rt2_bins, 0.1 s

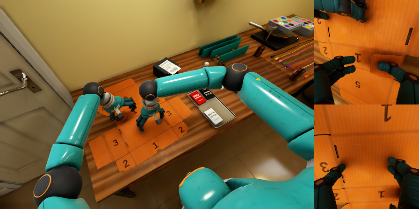R 485 -45 19, 0 1 -100, 1 100 1, 100, tips 0 -59 145, 12 58 147, -12 58 146. L 589 35 30, -1 -37 -93, 1 93 -37, 45, tips 0 31 129, 12 -31 131, -12 -31 131. Base. Camera 188 101 631, 49 -30 -82, -54 -84 -1

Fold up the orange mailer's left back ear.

0 128 128 128 128 128 128 50 128 128 128 128 128 128 128 128 128 128 128 127 128 128 128 161 128 129 128 128 128 128 128 128 128 128 128 128
